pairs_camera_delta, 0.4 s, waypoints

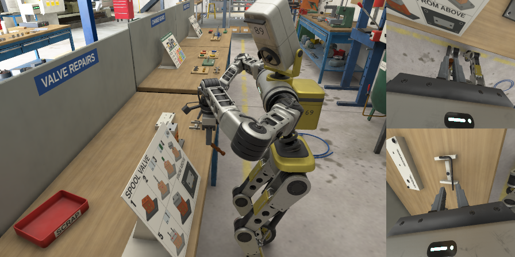R 46 -56 1499, -44 76 48, 89 41 18, 24. L 59 45 1007, 0 88 48, 10 -48 87, 11. Base. Camera 742, -1 -88 -48

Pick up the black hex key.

R: position x=+4 y=+5 z=+13 rotation rx=-1.4 ry=+6.2 rz=+7.3 | L: position x=+0 y=-1 z=+0 rotation rx=+0.3 ry=-0.1 rz=+0.2 grip=-11 | base forward=+0 left=+0 turn_left=+0.0
